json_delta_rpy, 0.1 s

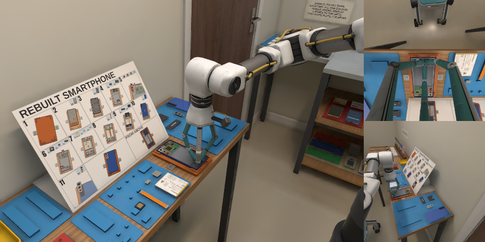R 462 -90 27, 0 0 -100, 55 83 0, 5, tips 0 -8 199, 7 4 199, -9 6 199. Base. Camera 149 524 612, 44 -72 -54, -85 -53 1

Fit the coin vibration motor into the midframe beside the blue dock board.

{"arm": {"position": {"x": 3.7, "y": 2.6, "z": 7.5}, "grip": 0.00}}
